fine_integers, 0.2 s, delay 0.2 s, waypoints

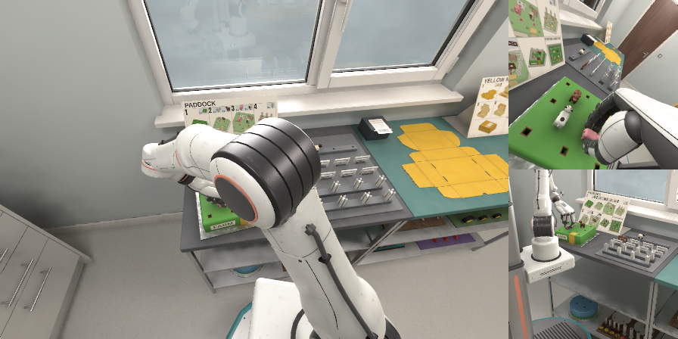R 432 356 106, 0 2 -100, 33 -94 -2, 20, tips 21 43 177, 34 83 179, 9 86 178, -15 61 80, -31 60 72. Base. Camera 18 170 782, 64 9 -76, 14 -99 0
43191,35579,10607,-30750,-5253,-99,2043,2084,4284,17668,3396,8327,17863,933,8588,17804,-1460,6092,7952,-3124,5964,7174,0,0,0

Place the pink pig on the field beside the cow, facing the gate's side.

43663,35128,13634,-30782,-5371,-88,2990,2069,3650,17668,3392,9163,17855,933,9269,17796,-1476,5963,8137,-3043,5861,7420,-9,-12,0
